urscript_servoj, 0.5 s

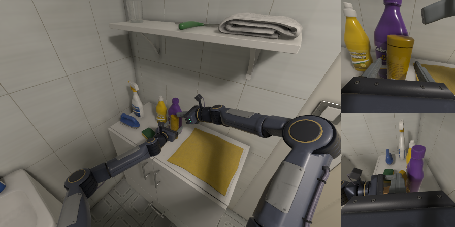R joints 29 38 33 87 38 23 -93, 661 -153 213, 65 64 -42, 70 -71 0, 0. L joints 18 98 74 79 9 -29 69, 692 -130 105, 78 -60 -18, -61 -80 0, 86. Torso joints 517. Camera 60 -14 694, 78 -12 -61, -15 -99 0
servoj([0.5018, 0.6661, 0.5725, 1.5183, 0.6598, 0.4095, -1.6172]) # right
rq_move(255) # right
servoj([0.3166, 1.7042, 1.2930, 1.3796, 0.1620, -0.4997, 1.2090]) # left
rq_move(56) # left
set_torso([0.517])

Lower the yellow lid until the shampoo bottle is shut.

servoj([0.7009, 0.5160, 0.6733, 1.7144, 0.7743, 0.4471, -1.7486]) # right
servoj([0.5101, 1.6180, 1.2958, 1.7385, 0.1836, -0.6508, 1.2191]) # left
